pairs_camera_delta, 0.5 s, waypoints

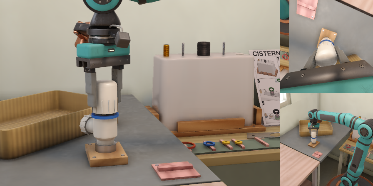R -76 13 932, 0 98 19, -72 13 -68, 56. Camera 326, 0 -98 -19

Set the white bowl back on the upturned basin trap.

position x=+1 y=+2 z=+0 rotation rx=+0.2 ry=+69.3 rz=+13.6 grip=-4
